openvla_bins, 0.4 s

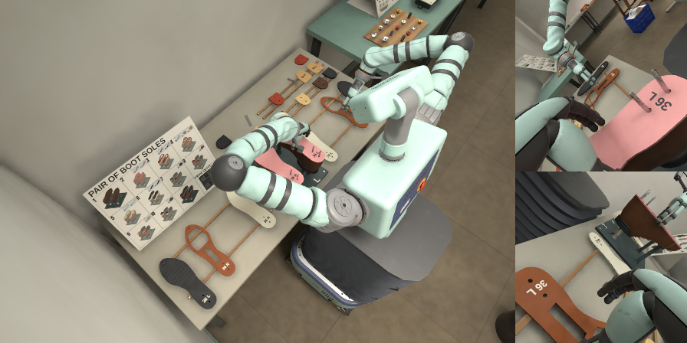R 401 -292 1394, 0 48 88, -67 65 -35, 63, tips 13 2 105, 18 77 105, 3 77 105. L 154 -113 1180, 2 46 89, -66 67 -34, 65, tips 12 0 104, 18 -76 106, 3 -78 105. Base. Camera 1158, -1 -47 -88

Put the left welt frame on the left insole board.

128 128 128 128 128 128 200 128 128 128 128 128 128 128 128 128 128 124 121 128 128 128 206 128 127 128 128 128 128 128 128 128 128 128 128
